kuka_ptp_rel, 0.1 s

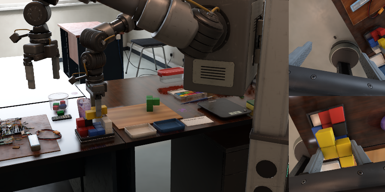R joints 90 -4 -111 69 -70 7 118, 552 -7 102, 1 -1 -100, 73 -68 1, 60. L joints 121 29 -123 94 -71 25 152, 560 272 303, 0 0 -100, 0 -100 0, 110. Torso joints 739. Base. Camera -187 1159 621, 39 -86 -32, -91 -41 -1

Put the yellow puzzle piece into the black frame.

R: PTP_REL {A1 -0.64, A2 -0.24, A3 -0.34, A4 -0.74, A5 0.41, A6 -0.24, A7 -0.39}
R: GRIP(49.7)
